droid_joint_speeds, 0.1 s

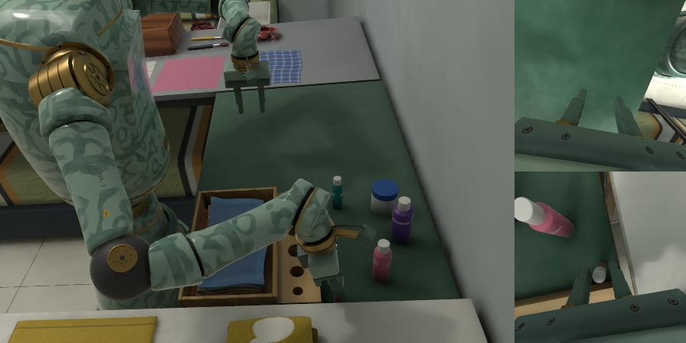R joints 27 61 -30 101 79 -89 60, 479 -423 815, 27 -4 -96, -16 -99 0, 30. L joints 79 31 -84 121 114 -117 28, 376 90 908, 0 1 -100, -99 17 0, 45. Torso joints 309. Base. Camera 343 -954 1537, 2 78 -63, 99 -11 -10

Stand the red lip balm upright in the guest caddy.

[-0.03, 0.01, 0.00, 0.02, -0.02, 0.03, 0.01, 0.76, 0.00, 0.00, 0.00, 0.00, 0.00, 0.00, 0.00, 0.59, 0.000, 0.000, 0.000, 0.00]
